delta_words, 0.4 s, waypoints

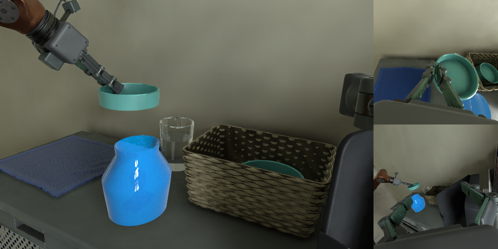R 179 41 199, -4 7 100, 100 1 4, 138. L -167 146 727, 53 65 55, 72 0 -70, 7. Camera 353, 1 31 95, 100 -3 0

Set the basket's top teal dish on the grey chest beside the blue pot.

R right 1 tipaway 0 L left 12 down 128 away 4 ccw 1 close 7
